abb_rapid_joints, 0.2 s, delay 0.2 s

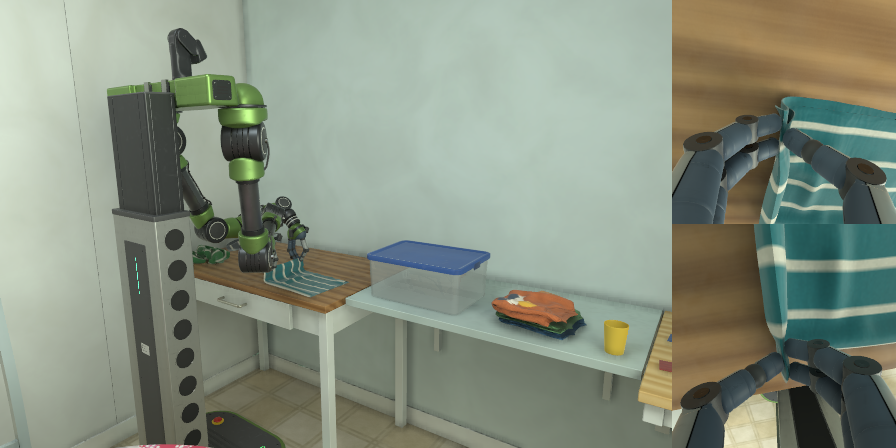R joints -37 4 106 26 -86 133, 400 71 839, 0 -9 -100, -3 -100 9, 0, tips 0 -8 141, 12 8 144, -12 9 144. L joints -7 19 84 44 -92 107, 581 69 840, 0 -9 -100, 7 -99 9, 1, tips 0 8 141, 12 -10 144, -12 -10 145. Torso joints 618. Base. Camera -864 -1376 1400, 75 64 -20, 65 -76 -2
T_ROB_R: MoveAbsJ [-37.2,3.5,106.4,26.4,-86.1,132.7], vmax, fine, tool0;
T_ROB_R: g_MoveTo 0.0;
T_ROB_R: Set_thumb [0.0,-8.0,141.2];
T_ROB_R: Set_index [11.5,8.0,143.7];
T_ROB_R: Set_middle [-11.5,9.2,144.1];
T_ROB_L: MoveAbsJ [-7.2,18.7,84.5,43.9,-91.8,107.1], vmax, fine, tool0;
T_ROB_L: g_MoveTo 0.6;
T_ROB_L: Set_thumb [0.0,7.7,141.4];
T_ROB_L: Set_index [11.5,-10.4,144.5];
T_ROB_L: Set_middle [-11.5,-9.5,144.6];
Set_torso [617.6];
Set_base [0.0,0.0,0.0];

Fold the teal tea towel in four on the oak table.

T_ROB_R: MoveAbsJ [-29.0,1.2,118.5,32.4,-97.2,130.7], vmax, fine, tool0;
T_ROB_R: Set_thumb [0.0,7.9,132.9];
T_ROB_R: Set_index [11.5,-4.4,138.2];
T_ROB_R: Set_middle [-11.5,-4.9,137.8];
T_ROB_L: MoveAbsJ [-14.2,22.4,89.1,40.8,-95.7,115.5], vmax, fine, tool0;
T_ROB_L: g_MoveTo 0.0;
T_ROB_L: Set_thumb [0.0,-8.5,133.1];
T_ROB_L: Set_index [11.5,4.1,138.1];
T_ROB_L: Set_middle [-11.5,6.0,137.5];
Set_base [0.0,0.1,0.0];
